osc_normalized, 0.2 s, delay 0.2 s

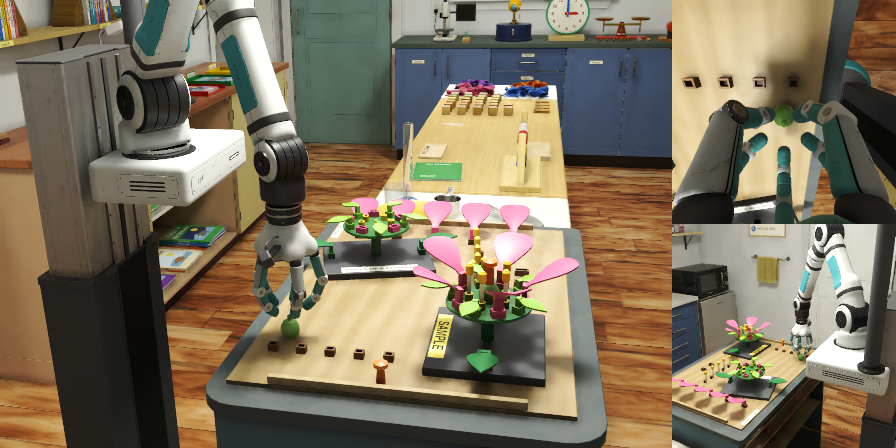R 393 -241 72, 0 0 -100, -58 81 0, 45, tips 0 -31 147, 29 -10 146, 18 24 147, -18 25 146, -28 -9 146. Base. Camera 770 -1396 634, -23 92 -33, 97 23 -3

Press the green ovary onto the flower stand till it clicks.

[0.001, -0.007, -0.083, 0.000, 0.000, 0.000, 0.43, 0.000, 0.000, 0.000, 0.000, 0.000, 0.000, 0.000, 0.000, 0.000, 0.000, 0.000, 0.000, 0.000, 0.000, 0.000, 0.000, 0.000, 0.000]
